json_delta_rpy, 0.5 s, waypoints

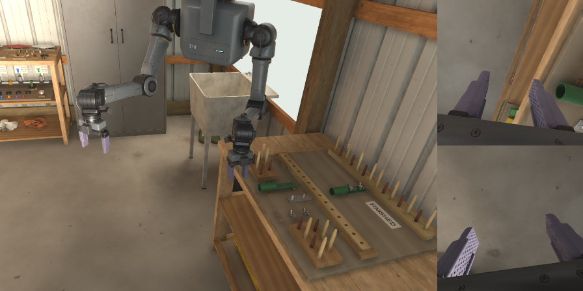R 595 -266 171, 0 0 -100, 0 100 0, 94. L 435 304 103, 1 0 -100, -71 71 -1, 56. Base. Camera 1488 538 870, -82 -26 -50, -34 94 9

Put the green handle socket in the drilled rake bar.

{"right": {"position": {"x": 0.0, "y": 0.1, "z": -0.2}}, "left": {"position": {"x": -47.1, "y": 72.5, "z": -5.4}, "rotation": {"roll": 0.6, "pitch": 0.3, "yaw": 44.8}}, "base": {"forward": -0.2, "left": 0.2, "turn_left": 0.0}}
